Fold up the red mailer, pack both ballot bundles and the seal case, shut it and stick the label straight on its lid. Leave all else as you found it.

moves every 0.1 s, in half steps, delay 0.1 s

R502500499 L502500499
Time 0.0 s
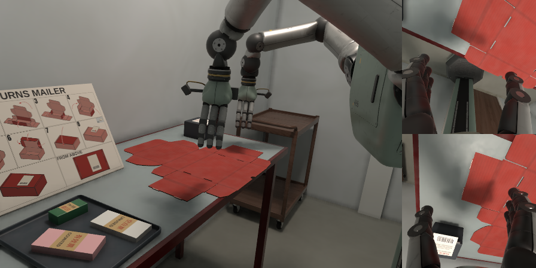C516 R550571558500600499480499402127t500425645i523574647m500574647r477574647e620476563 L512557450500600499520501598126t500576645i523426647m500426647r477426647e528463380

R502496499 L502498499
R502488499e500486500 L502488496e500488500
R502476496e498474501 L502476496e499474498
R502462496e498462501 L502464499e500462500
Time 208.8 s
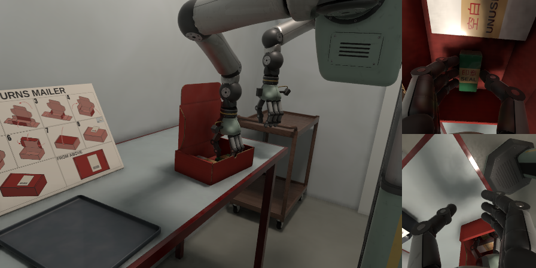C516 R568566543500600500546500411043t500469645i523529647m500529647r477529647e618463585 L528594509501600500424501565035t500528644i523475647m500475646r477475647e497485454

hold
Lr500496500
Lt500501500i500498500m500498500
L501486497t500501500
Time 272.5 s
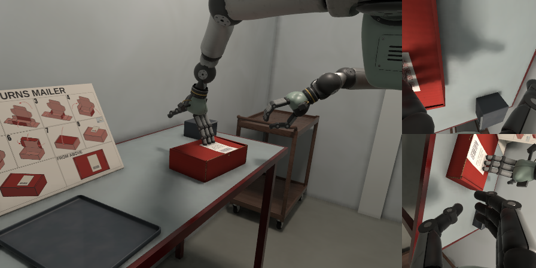C516 R566559520422562508438421506021t500480645i523518646m500518647r477517646e699517530 L493577527479596518426472561126t500603625i523398629m500396628r477398628e515475448

L493498504505500504500m500499499r500499499
L497508502i500499499r500497498
L499516498
L501516497
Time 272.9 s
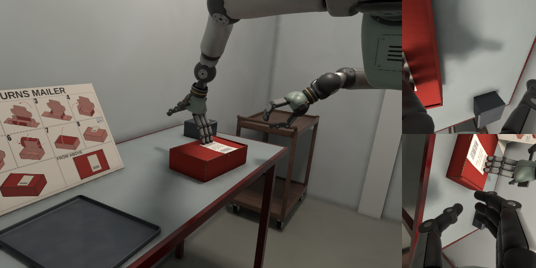C516 R566559520422562508438421506021t500480645i523518646m500518647r477517646e699517530 L491576528477595520427469561126t500603625i523398629m500399629r477399630e514474447

Lr500499499
hold
hold
hold
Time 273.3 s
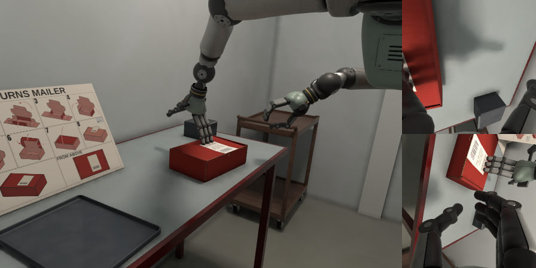C516 R566559520422562508438421506021t500480645i523518646m500518647r477517646e699517530 L491577528478596519426471561126t500603625i523398629m500398629r477398629e515475448

L501488497i500499499
L501462494m500498499
L498434482m500499499
L500424464i500499499
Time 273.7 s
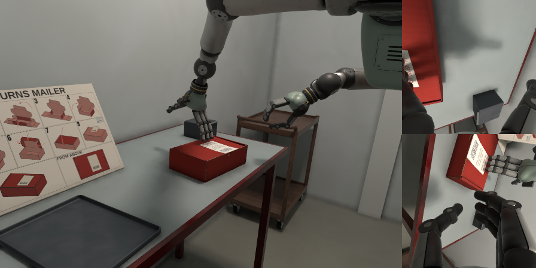C516 R566559520422562508438421506021t500480645i523518646m500518647r477517646e699517530 L491572527477595520427470561126t500603625i523398629m500397628r477398629e514472446

L497436437r500499500e454438440
L497458418
L495470408
L496472405
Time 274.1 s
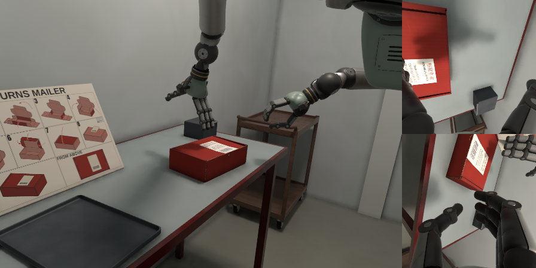C516 R566559520422562508438421506021t500480645i523518646m500518647r477517646e699517530 L491559513476595521427468561126t500603625i523399629m500399629r477397628e504460434

L498474406r500501500
L498476406
L495476405
L496474405
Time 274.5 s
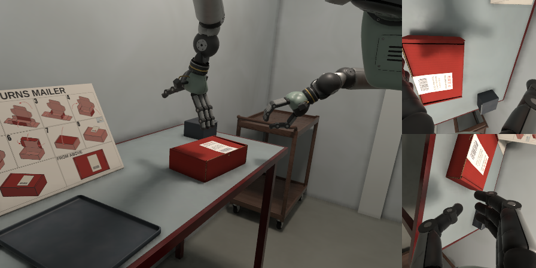C516 R566559520422562508438421506021t500480645i523518646m500518647r477517646e699517530 L490553493476595521427468561126t500603625i523399629m500399629r477398629e495454415

L496474405e485476414
L496476410
L498480427
L498486446
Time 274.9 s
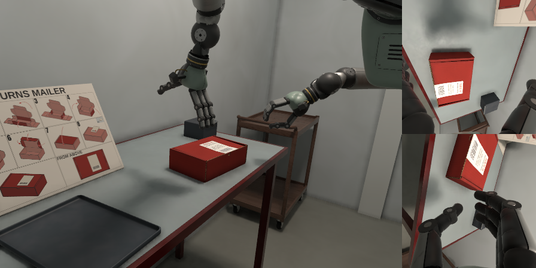C516 R566559520422562508438421506021t500480645i523518646m500518647r477517646e699516530 L488547473476595521427469561126t500603625i523399629m500399629r477398629e491449395

L499494472498500501500
hold
hold
hold
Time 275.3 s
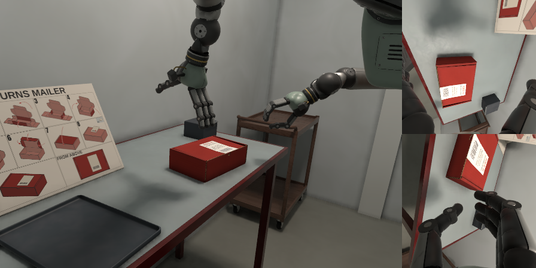C516 R566559520422562508438421506021t500480645i523518646m500518647r477517646e699517530 L488546468476595520427469561126t500603625i523399629m500399629r477398629e491448388

Rt500498500i500502500m500502500r500502500
Rt500495500i500506500m500505500r500506500
Rt500492500i500509500m500508500r500509500
Rt500490500i500510500m500511500r500511500
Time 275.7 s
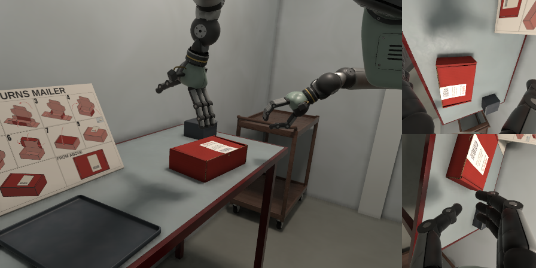C516 R566559520422562508438421506026t500477645i523521646m500521647r477521647e699517530 L488546468476595520427469561126t500603625i523399629m500399629r477398629e491448388

Rt500488500i500511500m500512500r500511500
Rt500488500i500511500m500512500r500512500
Rt500487500i500512500m500511500r500512500
Rt500487500i500512500m500511500r500512500
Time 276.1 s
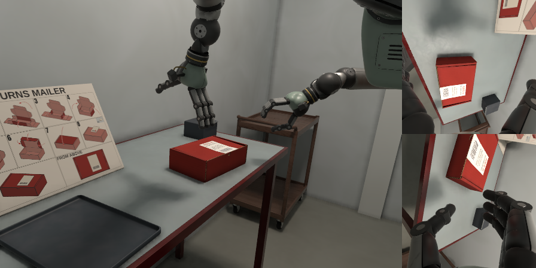C516 R566559520422562508438421506052t500465645i523534647m500535647r477534647e699517530 L488546468476595520427469561126t500603625i523399629m500399629r477398629e491448388

Rt500487500i500512500m500512500r500512500
Rt500488500i500512500m500512500r500511500
Rt500488499i500512500m500512499r500511500
Rt500488499i500511500m500511499r500511500
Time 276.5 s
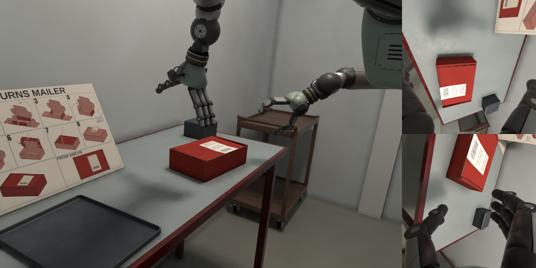C516 R566559520422562508438421506081t500451646i523549647m500549647r477549647e699517530 L488546468476595520427469561126t500603625i523399629m500399629r477398629e491448388

Rt500486500i500511500m500511500r500512500
Rt500488500i500511500m500512500r500512500
Rt500488500i500511500m500511500r500511500
Rt500487500i500509500m500511500r500509500
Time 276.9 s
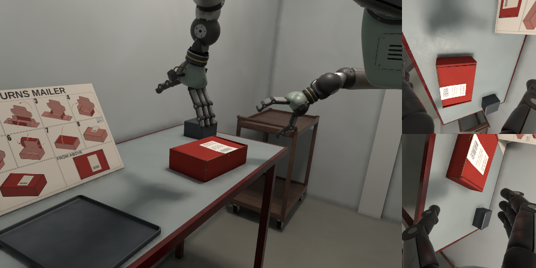C516 R566559520422562508438421506109t500436645i523563647m500563647r477563647e699517530 L488546468476595520427469561126t500603625i523399629m500399629r477398629e491448388

Ri500507500m500506500r500507500
Rt500495500i500506500m500505500r500506500
Rt500498500m500503500
hold
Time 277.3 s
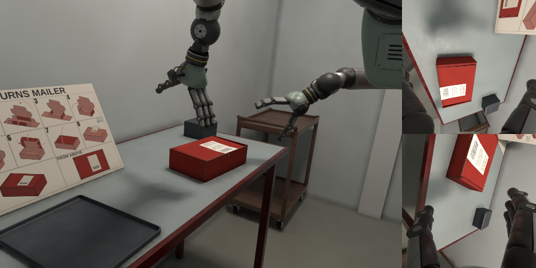C516 R566559520422562508438421506127t500426645i523573647m500573647r477574647e699517530 L488546468476595520427469561126t500603625i523399629m500399629r477398629e491448388

hold
hold
hold
hold
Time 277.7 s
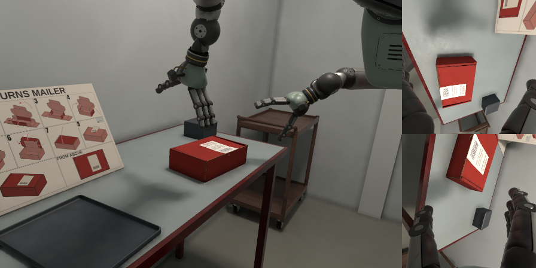C516 R566559520422562508438421506127t500425645i523574647m500574647r477574647e699517530 L488546468476595520427469561126t500603625i523399629m500399629r477398629e491448388

hold
hold
hold
hold
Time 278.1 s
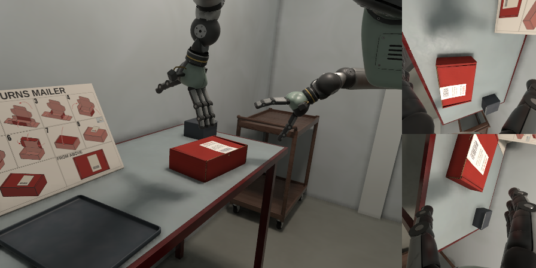C516 R566559520422562508438421506127t500425645i523574647m500574647r477574647e699517530 L488546468476595520427469561126t500603625i523399629m500399629r477398629e491448388

done
